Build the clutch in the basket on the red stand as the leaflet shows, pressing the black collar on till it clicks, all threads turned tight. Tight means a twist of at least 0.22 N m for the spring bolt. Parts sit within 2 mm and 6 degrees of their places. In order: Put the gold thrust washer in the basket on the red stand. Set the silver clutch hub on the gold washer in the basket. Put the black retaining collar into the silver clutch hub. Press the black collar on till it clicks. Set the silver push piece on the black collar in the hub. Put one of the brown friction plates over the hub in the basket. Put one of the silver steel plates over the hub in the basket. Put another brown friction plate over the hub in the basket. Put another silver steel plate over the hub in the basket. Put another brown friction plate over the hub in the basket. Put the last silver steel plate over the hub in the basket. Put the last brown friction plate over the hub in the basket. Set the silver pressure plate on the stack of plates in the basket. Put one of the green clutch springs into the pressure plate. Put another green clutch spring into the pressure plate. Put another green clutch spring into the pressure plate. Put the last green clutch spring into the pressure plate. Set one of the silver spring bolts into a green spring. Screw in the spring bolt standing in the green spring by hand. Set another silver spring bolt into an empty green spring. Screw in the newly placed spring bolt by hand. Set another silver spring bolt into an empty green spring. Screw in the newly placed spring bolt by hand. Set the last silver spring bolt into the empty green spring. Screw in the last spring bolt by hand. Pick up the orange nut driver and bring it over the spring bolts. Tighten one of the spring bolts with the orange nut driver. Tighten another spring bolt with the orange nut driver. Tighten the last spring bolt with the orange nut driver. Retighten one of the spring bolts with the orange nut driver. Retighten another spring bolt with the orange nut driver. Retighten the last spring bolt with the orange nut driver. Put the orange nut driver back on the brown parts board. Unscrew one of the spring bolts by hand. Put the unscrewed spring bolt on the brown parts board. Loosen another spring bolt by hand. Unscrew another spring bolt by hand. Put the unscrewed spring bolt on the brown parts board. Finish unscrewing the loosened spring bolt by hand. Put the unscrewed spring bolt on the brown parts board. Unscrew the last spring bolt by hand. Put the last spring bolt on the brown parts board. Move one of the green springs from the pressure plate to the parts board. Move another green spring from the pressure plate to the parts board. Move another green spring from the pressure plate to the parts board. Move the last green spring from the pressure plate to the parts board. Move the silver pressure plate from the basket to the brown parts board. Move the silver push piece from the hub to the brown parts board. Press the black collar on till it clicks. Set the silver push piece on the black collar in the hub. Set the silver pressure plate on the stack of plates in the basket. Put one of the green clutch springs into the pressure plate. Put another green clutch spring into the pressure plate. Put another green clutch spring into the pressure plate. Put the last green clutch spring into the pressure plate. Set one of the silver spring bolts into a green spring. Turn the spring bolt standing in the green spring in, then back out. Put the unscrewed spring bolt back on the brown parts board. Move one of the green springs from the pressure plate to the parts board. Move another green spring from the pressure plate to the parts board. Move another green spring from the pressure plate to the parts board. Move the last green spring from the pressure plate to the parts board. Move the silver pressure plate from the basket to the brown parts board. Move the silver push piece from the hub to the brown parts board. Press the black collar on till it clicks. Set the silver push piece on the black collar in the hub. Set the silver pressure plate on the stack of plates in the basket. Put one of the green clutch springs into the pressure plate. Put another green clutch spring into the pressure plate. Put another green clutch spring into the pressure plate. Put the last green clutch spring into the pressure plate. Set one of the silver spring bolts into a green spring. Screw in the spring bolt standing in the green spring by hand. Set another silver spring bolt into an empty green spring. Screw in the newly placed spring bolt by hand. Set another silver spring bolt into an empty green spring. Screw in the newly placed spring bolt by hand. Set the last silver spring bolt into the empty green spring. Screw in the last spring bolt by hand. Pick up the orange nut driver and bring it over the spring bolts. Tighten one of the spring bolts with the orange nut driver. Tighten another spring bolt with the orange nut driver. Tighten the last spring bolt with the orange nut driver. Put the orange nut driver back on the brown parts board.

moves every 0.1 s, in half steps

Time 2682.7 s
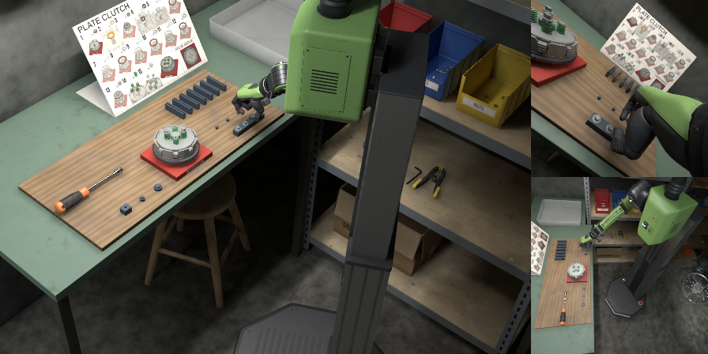C543 R502847693497600505420495559008t518531606i518564608m507544574r490540566e588765667

R502496504496518498500
R504496502496518498500
R504496502496518498500
R502494504496518498500
R502494502496516498500
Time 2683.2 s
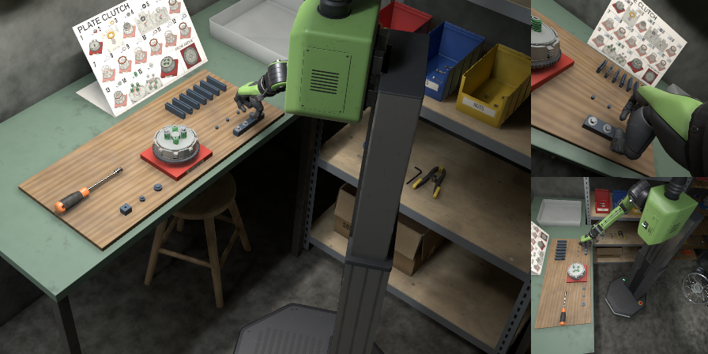C543 R503846694499600501430499572008t518531606i518564608m507544574r490540566e587766668

R502496502498512498500
R502498502498508498500
hold
hold
R498500500500500500500
hold
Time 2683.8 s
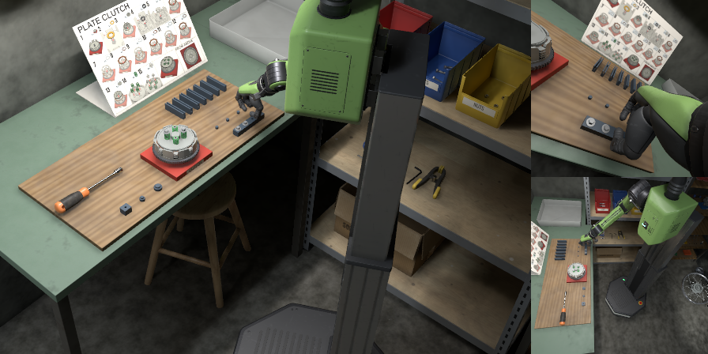C543 R503845694500600500434500575008t518531606i518564608m507544574r490540566e587766668

hold
R489496491500498500500
R477492481500496500500
R456484466502490500500
R439478453502488500500
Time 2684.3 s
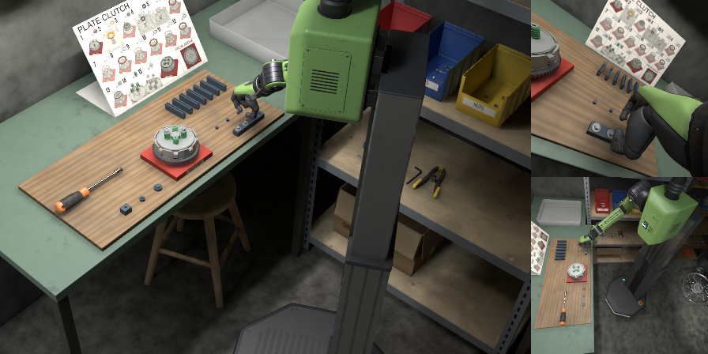C543 R498844690500600500432500573008t518531606i518564608m507544574r490540566e584769665

R425472444502484500500
R418470438502484500500
R414466437500482500500
R416466437500482500500
R416464439500482500500
